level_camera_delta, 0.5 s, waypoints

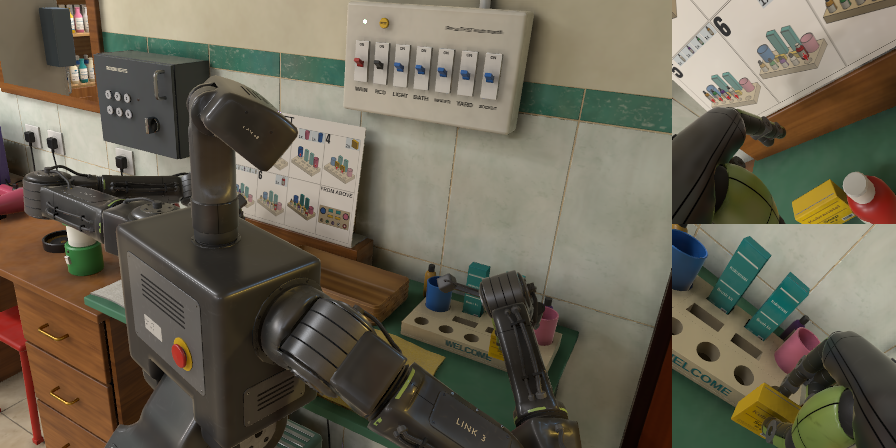R 338 595 909, 13 97 20, 49 -24 84, 7, tips 16 30 124, 16 60 125, 7 45 62, -10 43 56, -22 42 51. L -248 610 1376, 6 97 24, -26 24 -93, 96, tips 15 12 123, 24 -105 125, 6 -106 125, -10 -40 66, -21 -39 60. Base. Camera 1559, 2 39 92, 100 -4 0

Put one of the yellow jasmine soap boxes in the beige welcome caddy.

R518502592501501500493t501513496i502489496m500500500r500500500l501499501 L500500500500500500500t500500501i500499500m500500500l500500500 B500500500
